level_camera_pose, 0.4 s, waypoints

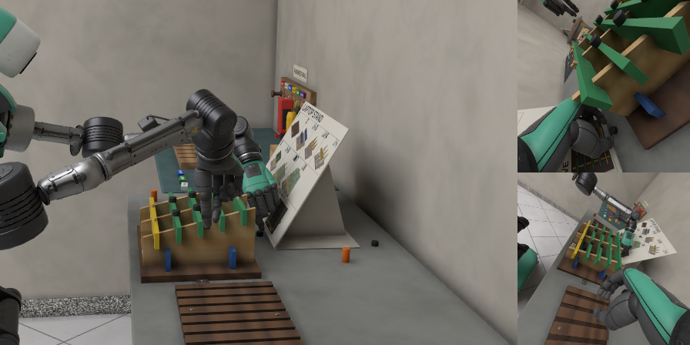R -73 372 1228, 0 100 0, 8 0 100, 22, tips 15 28 124, 24 65 126, 6 65 125, -10 40 66, -21 39 60. L 18 503 1632, 25 97 3, -15 0 99, 13, tips 15 -27 125, 15 -67 126, 6 -43 74, -10 -40 66, -21 -39 60. Base. Camera 531, 1 23 97, 100 -3 0
R482593557500600500508500600022t500500500i500500500m500500500r500500500l500500500 L504626658525597503485500599013t500500500i500500500m500500500r500500500l500500500 B500500500

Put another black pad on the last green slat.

Ri499501500r500500499 L504630658l500499500
